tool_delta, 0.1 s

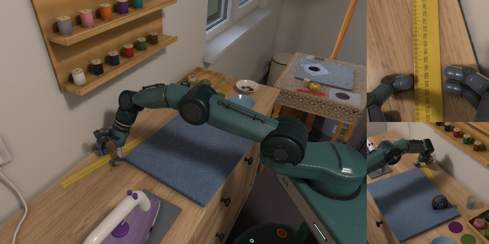R -258 645 629, -44 85 -29, -71 -14 69, 35, tips 0 -25 108, 10 24 109, -10 24 109. Camera 649, 0 61 79, 100 0 0

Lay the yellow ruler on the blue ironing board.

R498501502500500500483t500508501i500491500m500491500
